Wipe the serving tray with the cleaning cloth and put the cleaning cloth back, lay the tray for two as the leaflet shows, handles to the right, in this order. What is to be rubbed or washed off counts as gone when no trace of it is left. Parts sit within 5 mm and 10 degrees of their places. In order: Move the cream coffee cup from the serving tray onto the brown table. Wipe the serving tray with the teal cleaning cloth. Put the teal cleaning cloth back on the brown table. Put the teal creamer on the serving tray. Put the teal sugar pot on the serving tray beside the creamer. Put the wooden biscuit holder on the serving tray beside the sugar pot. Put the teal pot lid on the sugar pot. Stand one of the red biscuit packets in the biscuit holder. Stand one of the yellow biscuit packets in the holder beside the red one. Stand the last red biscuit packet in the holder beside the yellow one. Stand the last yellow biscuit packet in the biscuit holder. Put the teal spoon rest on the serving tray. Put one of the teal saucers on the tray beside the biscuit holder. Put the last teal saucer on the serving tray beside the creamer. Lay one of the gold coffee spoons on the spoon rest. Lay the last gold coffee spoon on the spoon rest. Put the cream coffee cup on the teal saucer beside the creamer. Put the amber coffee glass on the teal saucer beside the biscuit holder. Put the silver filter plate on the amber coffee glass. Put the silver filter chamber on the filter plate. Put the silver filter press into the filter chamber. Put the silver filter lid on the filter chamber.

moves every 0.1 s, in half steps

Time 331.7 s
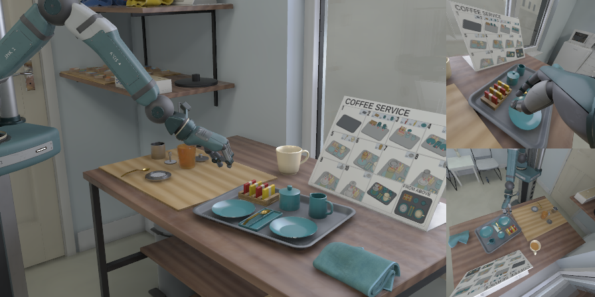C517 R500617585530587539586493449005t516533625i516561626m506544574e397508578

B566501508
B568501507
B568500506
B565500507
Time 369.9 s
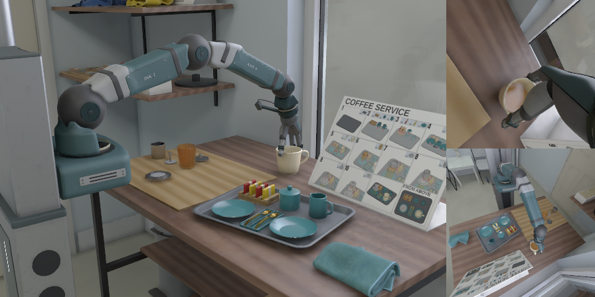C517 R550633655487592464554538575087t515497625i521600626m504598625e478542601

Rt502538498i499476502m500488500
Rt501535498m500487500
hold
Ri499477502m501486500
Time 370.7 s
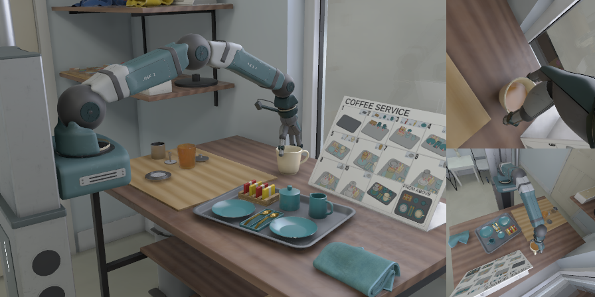C517 R549632655486592463554538575082t515501625i521598626m504598626e477541601

R500446500
R500454500
R500472500
hold
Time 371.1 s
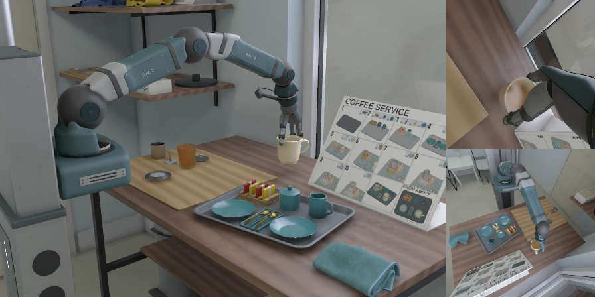C517 R550623655487592464554538575082t515501625i521598626m504598626e476536600

hold
hold
B496500501
B484500502
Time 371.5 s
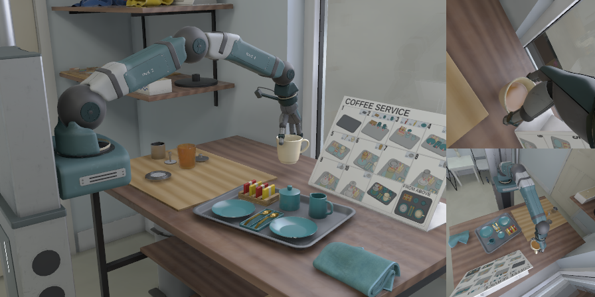C517 R549623655486592463554538575082t515501625i521598626m504598626e476536600

B470500503
B465500503
B473500503
R503500503
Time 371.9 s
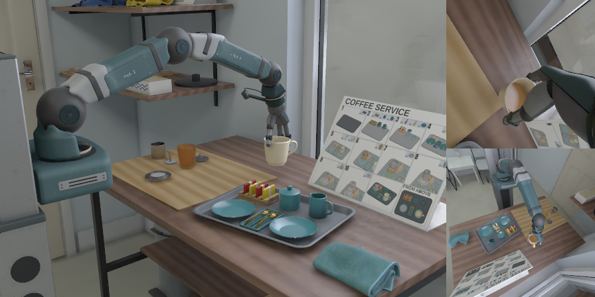C517 R538622648487592464554537576082t515501625i521598626m504598626e465536593

hold
hold
hold
hold
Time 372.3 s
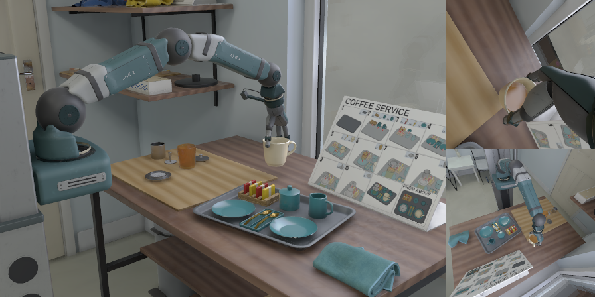C517 R538623649487592463553538576082t515501625i521598626m504598626e465536593

hold
R501472496
R500446486500504500500
R501428460500510500500
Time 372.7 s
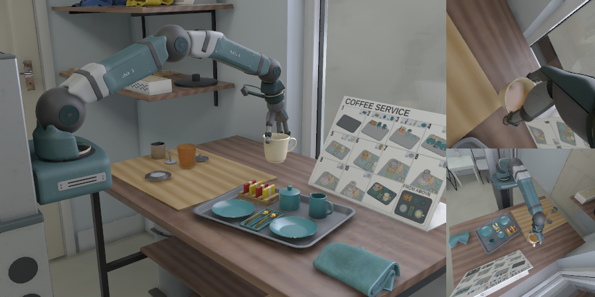C517 R538620648487592463554538575082t515501625i522598626m504598626e464533592

R505432433501514501500
R507448408501520501500
R509468391501524501500
R509484382501528501500
